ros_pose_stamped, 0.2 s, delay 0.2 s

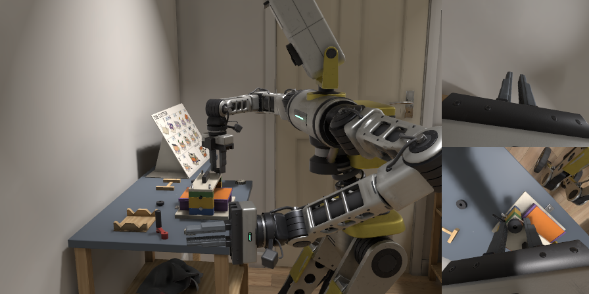R 308 -301 118, 0 0 -100, -62 79 0, 33. L 429 369 169, 100 0 0, 0 0 100, 13. Base. Camera 457 1155 511, -11 -97 -21, -99 11 -2
right_pose: {position: {x: 0.3077, y: -0.3013, z: 0.1181}, orientation: {x: 0.326, y: -0.945, z: 0.001, w: 0.001}}
right_gripper: {position: 0.0330}
left_pose: {position: {x: 0.4288, y: 0.3691, z: 0.1692}, orientation: {x: 0.499, y: 0.501, z: 0.501, w: 0.499}}
left_gripper: {position: 0.0131}
base: {forward: 0.0000, left: 0.0000, turn_left: 0.000}

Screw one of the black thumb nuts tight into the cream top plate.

right_pose: {position: {x: 0.3074, y: -0.3013, z: 0.1182}, orientation: {x: 0.266, y: -0.964, z: 0.001, w: 0.001}}
right_gripper: {position: 0.0000}
left_pose: {position: {x: 0.4289, y: 0.3691, z: 0.1690}, orientation: {x: 0.499, y: 0.501, z: 0.501, w: 0.499}}
